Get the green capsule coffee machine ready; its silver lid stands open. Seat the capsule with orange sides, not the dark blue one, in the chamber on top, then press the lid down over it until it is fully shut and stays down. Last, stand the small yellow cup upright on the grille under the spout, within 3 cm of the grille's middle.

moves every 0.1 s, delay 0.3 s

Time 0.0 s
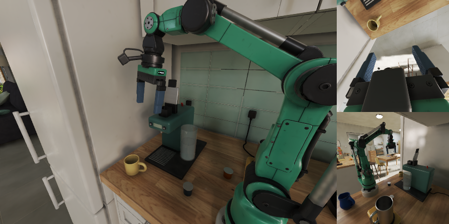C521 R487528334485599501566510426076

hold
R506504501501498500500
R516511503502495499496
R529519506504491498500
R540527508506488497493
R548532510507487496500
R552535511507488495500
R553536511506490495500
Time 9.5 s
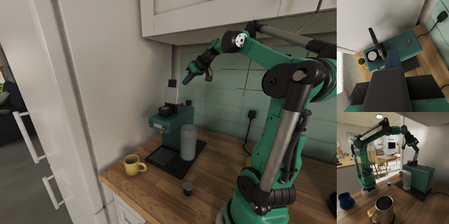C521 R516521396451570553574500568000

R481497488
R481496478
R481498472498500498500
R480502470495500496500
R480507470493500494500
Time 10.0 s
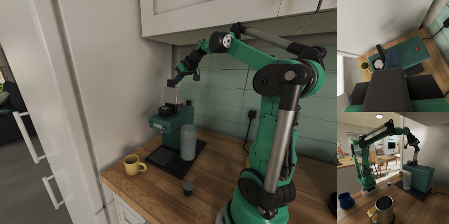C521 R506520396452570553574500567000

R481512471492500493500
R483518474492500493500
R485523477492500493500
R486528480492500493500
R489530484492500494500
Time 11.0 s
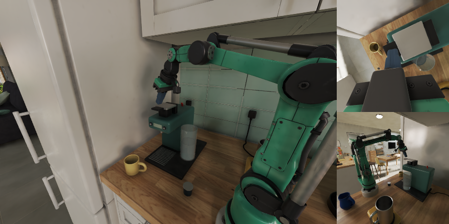C521 R490537372468588535574500568000

R500509499498500498500
R500509499
hold
R500500501500500500510
R500500501500500500505
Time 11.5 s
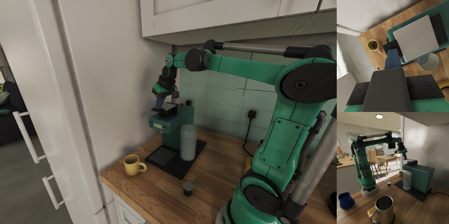C521 R490541371470590533574500568000

hold
hold
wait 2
R498490497
R496482494
R495481490501499501500
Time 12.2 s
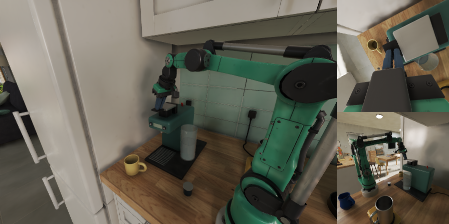C521 R490541372470590533574500568000

R493488486501498501514
R491498480502497502500
R489509475503496502521
R487519474504496503500
R486527478504496503517
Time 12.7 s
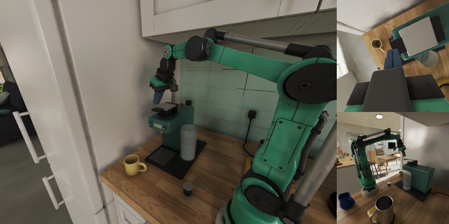C521 R488535368469589533573500569000

R485538483504498504500
R484545488504499505518
R482551489504500505500
R481554490504501505515
R481554492504501505500
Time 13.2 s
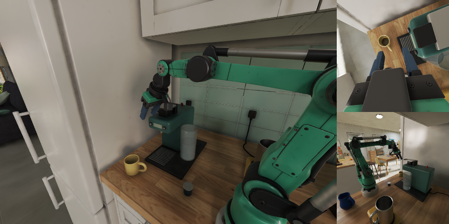C521 R482546356462585537569499573038

R483552494504500504506
R484549499503500503500
R485543504501500502500
R488532507500500501500
R491522507
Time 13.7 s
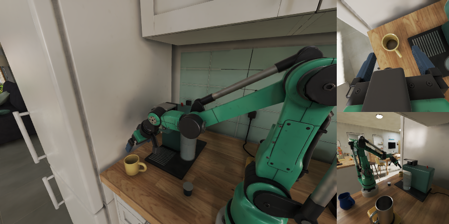C521 R472574351455578544569499572076

R496511504
hold
hold
hold
R497509503
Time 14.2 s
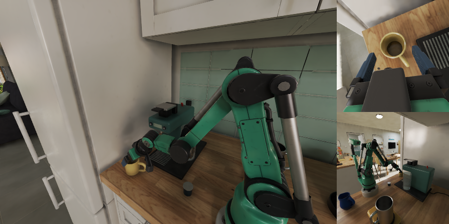C521 R466589354453576545569500572076

R494519506
R491524509
R491522510
R491518509
R493513507500500500479
R496508504
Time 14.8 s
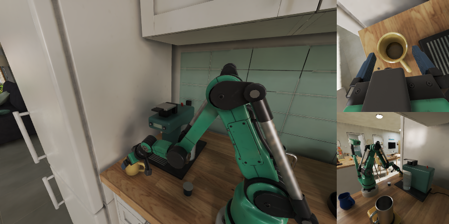C521 R464595356453577544569500572076

R498503502
hold
hold
hold
hold
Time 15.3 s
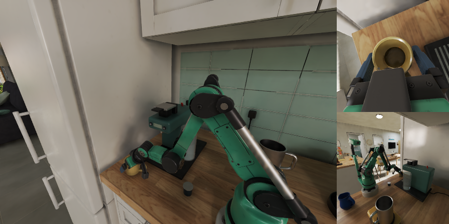C521 R461601359453577545569500572076

hold
R501490500500501500490
R502481501500502500500
R506482504500507500500
R511488508500514500500
R519494513500522500500
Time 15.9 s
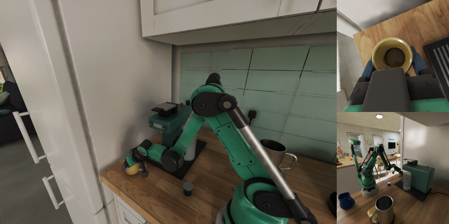C521 R461598359454577545570500572060

R525498516500529500500
R529500518500534500500
R530501519500536500500
R531501519500536500500
R531501518500536500500
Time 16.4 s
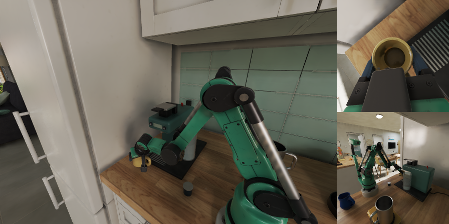C521 R470594365473577558591500542060

R531501517500529500500
R530502518500521500500
R526502517500511500500
R521503514
R514505509500501500500
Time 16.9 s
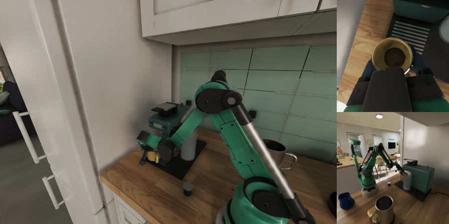C521 R486595375509577563599500485060

R507508504
hold
R500502500
hold
hold
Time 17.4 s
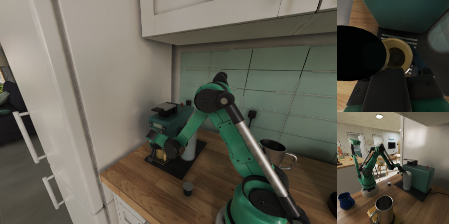C521 R494598381514577563598500478060

R500501500500500500516
hold
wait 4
R499495497
R497488490
R495479482
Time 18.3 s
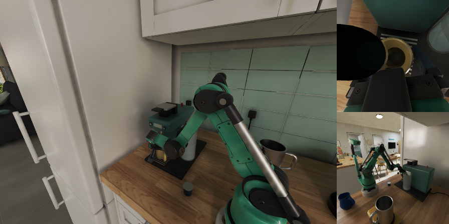C521 R494598381514577563598500478076

R494473474499500501500
R493471468497500501500
R491473464494500501500
R492479467494500501500
R494486474494500501500
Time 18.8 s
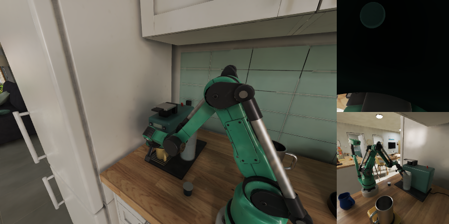C521 R492590374513577562598501478076

R496492484496500501500
hold
hold
hold
R500500500
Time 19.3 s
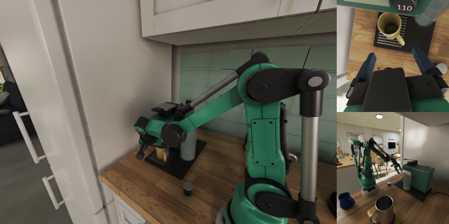C521 R489580359512583555598500478076

hold
hold
hold
hold
hold
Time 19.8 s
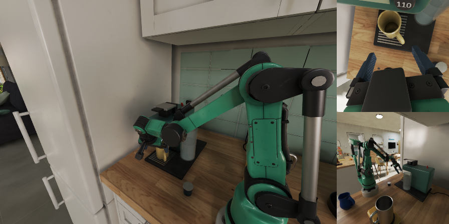C521 R489580358512583555598500478076

hold
hold
hold
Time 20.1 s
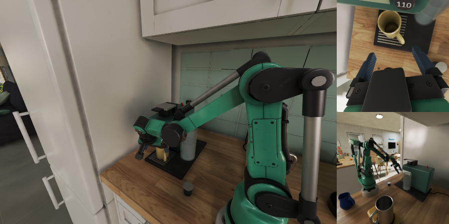C521 R489580358512583555598500478076

hold
hold
hold
hold
hold
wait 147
done
